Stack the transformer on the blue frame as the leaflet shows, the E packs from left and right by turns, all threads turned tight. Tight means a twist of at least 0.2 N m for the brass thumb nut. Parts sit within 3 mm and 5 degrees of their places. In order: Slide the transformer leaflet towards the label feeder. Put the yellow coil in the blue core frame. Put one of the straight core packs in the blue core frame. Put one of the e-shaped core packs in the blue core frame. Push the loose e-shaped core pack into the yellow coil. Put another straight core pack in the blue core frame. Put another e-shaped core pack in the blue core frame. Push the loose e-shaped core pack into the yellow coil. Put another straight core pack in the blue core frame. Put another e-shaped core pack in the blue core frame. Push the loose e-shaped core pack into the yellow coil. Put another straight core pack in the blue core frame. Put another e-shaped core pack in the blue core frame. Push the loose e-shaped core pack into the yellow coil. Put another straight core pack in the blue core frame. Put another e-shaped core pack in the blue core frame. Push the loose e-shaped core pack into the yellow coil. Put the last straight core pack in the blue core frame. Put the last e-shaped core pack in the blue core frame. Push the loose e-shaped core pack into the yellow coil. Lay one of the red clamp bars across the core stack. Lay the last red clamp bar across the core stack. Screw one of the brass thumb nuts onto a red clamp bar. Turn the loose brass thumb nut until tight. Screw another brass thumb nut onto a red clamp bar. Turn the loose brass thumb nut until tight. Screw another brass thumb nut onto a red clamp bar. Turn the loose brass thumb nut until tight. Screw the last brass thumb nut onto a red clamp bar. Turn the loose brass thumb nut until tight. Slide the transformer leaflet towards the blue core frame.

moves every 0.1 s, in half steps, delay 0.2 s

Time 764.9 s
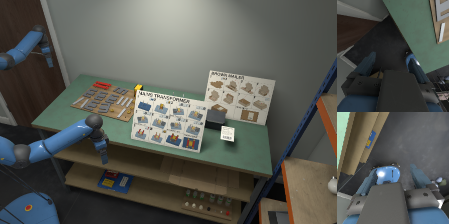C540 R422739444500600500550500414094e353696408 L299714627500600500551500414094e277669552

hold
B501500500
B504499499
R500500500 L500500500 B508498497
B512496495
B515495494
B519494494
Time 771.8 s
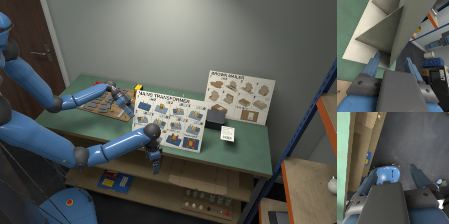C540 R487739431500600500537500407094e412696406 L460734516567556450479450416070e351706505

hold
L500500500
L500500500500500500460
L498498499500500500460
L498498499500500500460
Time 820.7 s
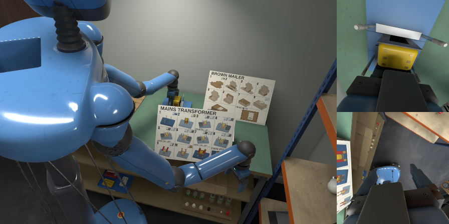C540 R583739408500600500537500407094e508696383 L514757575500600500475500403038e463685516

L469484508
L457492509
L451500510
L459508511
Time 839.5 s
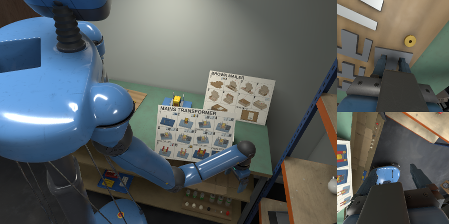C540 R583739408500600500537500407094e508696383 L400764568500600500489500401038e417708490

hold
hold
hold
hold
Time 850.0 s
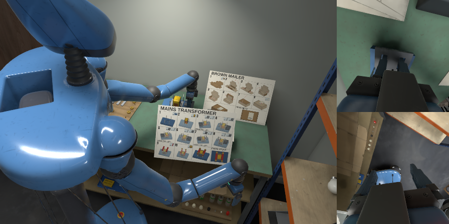C540 R583769408500600500537500407094e508724383 L545754568500600500476500403032e483694517

hold
hold
hold
hold
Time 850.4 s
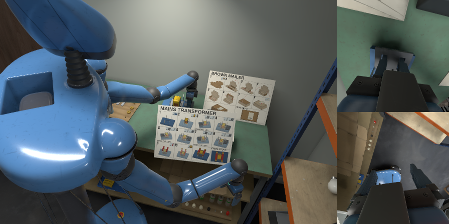C540 R583769408500600500537500407094e508726383 L545754568500600500476500403032e483696517

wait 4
L494502501
L488506503
L484506504
L480504502
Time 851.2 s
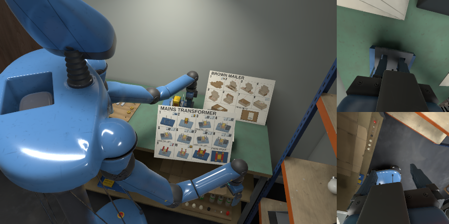C540 R583769408500600500537500407094e508726383 L544755568500600500476500403032e482697517

L480500502
L480498504
L482500504
L486500504
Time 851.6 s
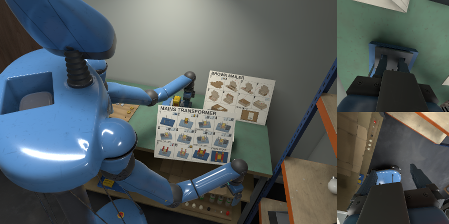C540 R583769408500600500537500407094e508726383 L540756569500600500476500403032e480700517

L486498502
L486498502
L484498502
L484498504
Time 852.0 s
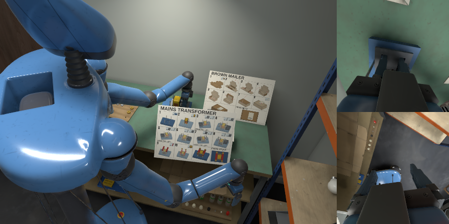C540 R583769408500600500537500407094e508726383 L537756570500600500476500403032e477703517

L484498504
L486498502
L490498501
L494498501
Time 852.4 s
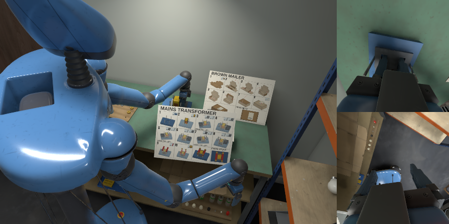C540 R583769408500600500537500407094e508726383 L534756571500600500476500403032e475705517

hold
hold
hold
L498500500500500500510
L498500500500500500506
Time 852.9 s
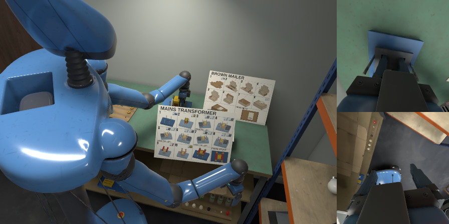C540 R583769408500600500536500407094e508726383 L533756571500600500476500403032e475706517

hold
hold
L498496500
L498492500
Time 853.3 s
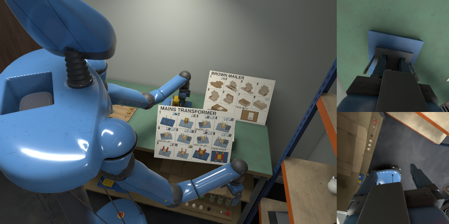C540 R583769408500600500537500407094e508726383 L533756571500600500476500403038e475706517

L500484500
L502476500
L511476495
L529484490
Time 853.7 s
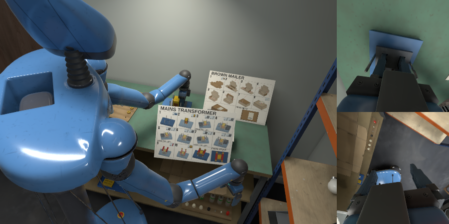C540 R583769408500600500537500407094e508726383 L533754571500600500476500403038e475705517

L543492489
L549498488
L541508489
L525518493
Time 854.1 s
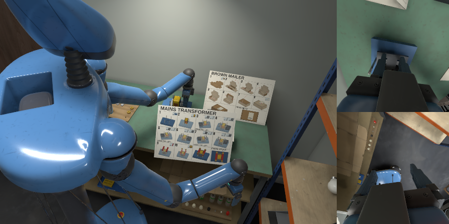C540 R583769408500600500537500407094e508726383 L540751569500600500476500403038e479701517

L512524497
L500528500
L488522503
L477510507
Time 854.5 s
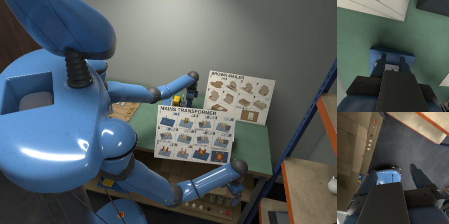C540 R583769408500600500537500407094e508726383 L545756568500600500476500403038e483696517

L473500507
L470500506
L476500505
L482500504
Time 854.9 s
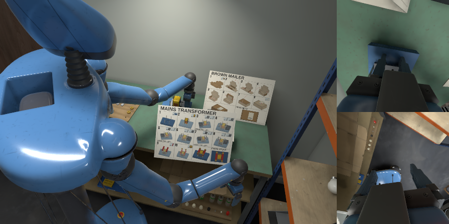C540 R583769408500600500537500407094e508726383 L541758569500600500476500403038e480700517

L488500503
L492500501
hold
hold
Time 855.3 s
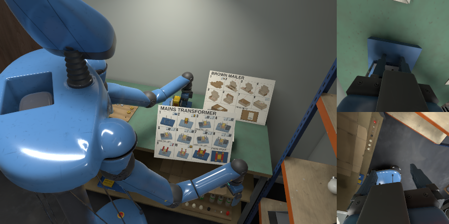C540 R583769408500600500537500407094e508726383 L537758570500600500476500403038e477703517

L498498500
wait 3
L502498500
L506496499
L506496497
hold
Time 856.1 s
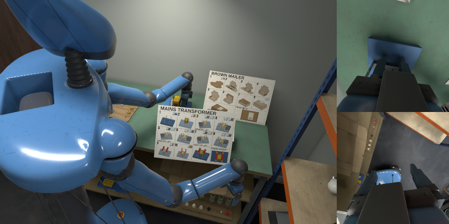C540 R583769408500600500537500407094e508726383 L537758570500600500476500403038e477703517

hold
hold
R500494498 L500494500
R500480498e500482500 L500480500e500482500
R500464500e500464500 L500464500e500466500
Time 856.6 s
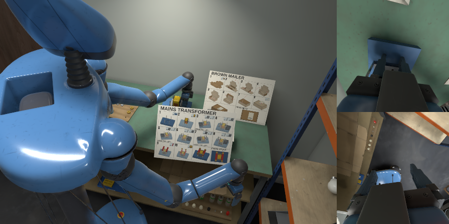C540 R583769408500600500537500407094e508726383 L538757570500600500476500403038e478703517

R500456500e500458500 L500456500e500458500
R498458500e500460500 L498458498e500462500
R498466500e498462500 L498466500e498462498
R500482500e498476500 L500482500e500476500
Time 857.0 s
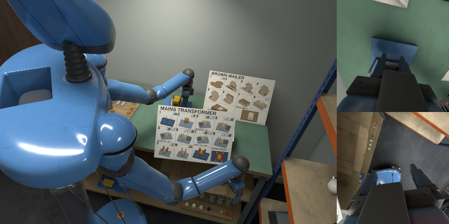C540 R583762408500600500537500407094e509720383 L538751570500600500476500403038e478696517

L500496500
hold
hold
hold
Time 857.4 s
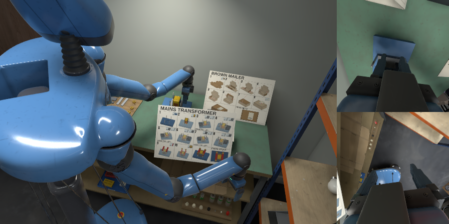C540 R583758408500600500537500407094e508715383 L538746570500600500476500403038e478691517

L494472501503500496500
L484448504509496491500
L455454508511488489500
L421470512509480489488
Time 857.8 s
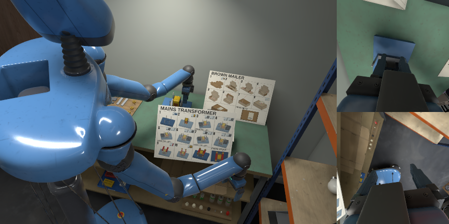C540 R583758408500600500537500407094e508715383 L537744570501600501476501403038e477693516

L393490515507472491500
L377502517507468491500
L371508518509466491500
L371508518509466491500
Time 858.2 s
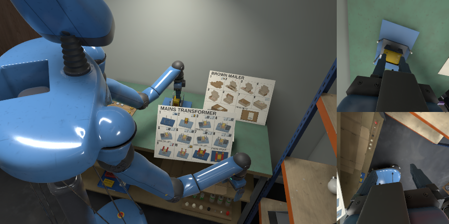C540 R583758408500600500537500407094e508715383 L522737572509599509490510401037e465705512

L371508516509466493500
L371508516507466495500
L371510516504466498500
L369510516500466500500
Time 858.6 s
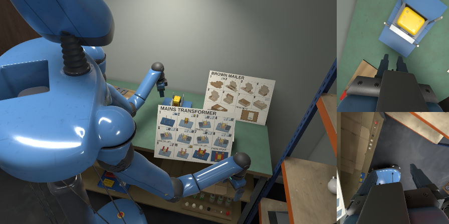C540 R583757408500600500537500407094e508715383 L494738576513597519516517403026e447717506

L369508516498468500500
L371508516500468500500
L371508516500466500500
L371508514500466500500
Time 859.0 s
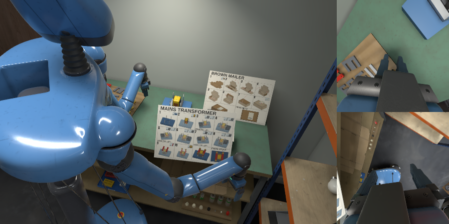C540 R583757408500600500537500407094e508715383 L466740580509597523540517410026e435722501

L371508514500466502500
L369508516498466502500
L371510514496468500500
L371508514494468501500
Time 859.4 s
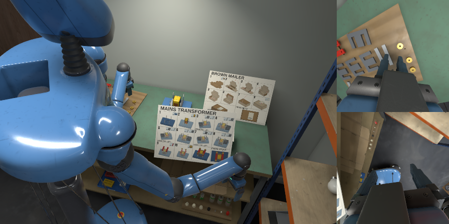C540 R583757408500600500537500407094e508715383 L437742583504597524562517423026e426724499

L370508512492466501500
L372508512490466501500
L372508512490468499500
L373506514492468497500
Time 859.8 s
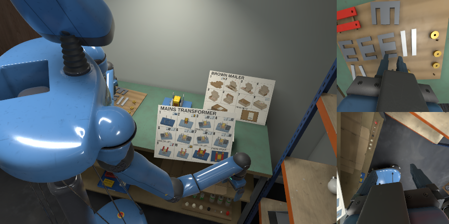C540 R583757408500600500537500407094e508715383 L409744586498598520579514440026e418722503

L374506511490468497500
L382510510488470497500
L412518507490476497500
L444524503489484495500
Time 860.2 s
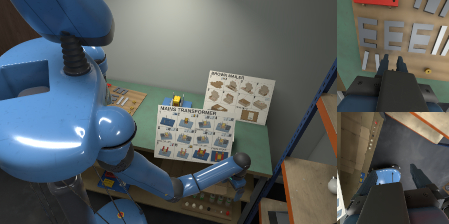C540 R583757408500600500537500407094e508715383 L380746588497599511592508461026e407717511

L474524501492492497500
L492520501494498499500
L500514498496500498500
L500508498498500498500
